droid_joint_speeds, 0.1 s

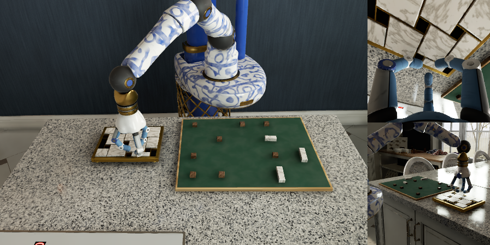R joints 38 51 -27 75 25 60 -135, 399 -456 40, 1 0 -100, 40 92 1, 28, tips 0 -22 133, 19 11 133, -19 10 133. Torso joints 522. Base. Camera 1227 -547 694, -79 25 -56, 33 94 -5

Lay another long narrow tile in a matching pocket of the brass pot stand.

[-0.46, -0.29, -0.16, 0.50, 0.03, -0.18, 0.75, 0.80, 0.000, 0.000, 0.000, 0.000, 0.000, 0.000, 0.000, 0.000, 0.000, 0.000, 0.000, 0.000, 0.00]
